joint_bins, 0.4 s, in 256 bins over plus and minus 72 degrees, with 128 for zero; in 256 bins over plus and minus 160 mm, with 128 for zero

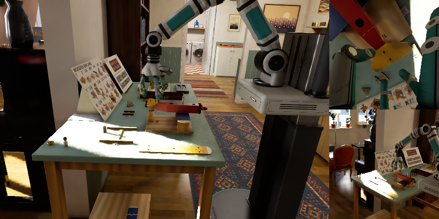R joints 3 27 102 0 50 0, 598 -28 157, 1 0 -100, 100 -5 1, 66, tips 0 -41 147, 110 -35 132, 24 33 147, -24 34 147, -108 -35 133. Torso joints 709. Base. Camera 567 1034 455, -3 -94 -34, -100 2 4

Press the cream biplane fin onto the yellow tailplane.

134 133 120 128 131 130 73 128 138 128 128 128 128 123 120 128 133 120 128 126 128 127 128 128 128 128
